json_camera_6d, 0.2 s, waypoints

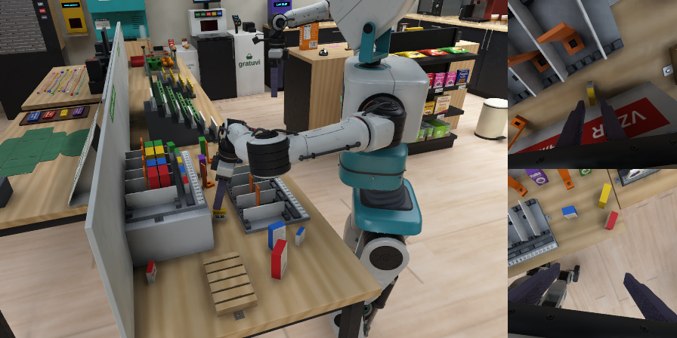R 95 -329 1440, 3 87 49, 22 -48 85, 128. L -115 107 1124, -23 85 48, -3 49 -87, 30. Base. Camera 706, -3 -87 -49
{"right": {"position": [0.095, -0.329, 1.440], "rotation": [-0.976, -0.082, 0.201, 0.215, -0.479, 0.851], "gripper": 0.128}, "left": {"position": [-0.115, 0.107, 1.124], "rotation": [0.973, 0.216, 0.085, -0.032, 0.488, -0.872], "gripper": 0.030}, "base": [0.000, 0.000, 0.000]}

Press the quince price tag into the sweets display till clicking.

{"right": {"position": [0.095, -0.329, 1.441], "rotation": [-0.976, -0.081, 0.201, 0.215, -0.479, 0.851], "gripper": 0.128}, "left": {"position": [-0.114, 0.118, 1.130], "rotation": [0.973, 0.216, 0.086, -0.032, 0.489, -0.872], "gripper": 0.030}, "base": [0.000, 0.000, 0.000]}
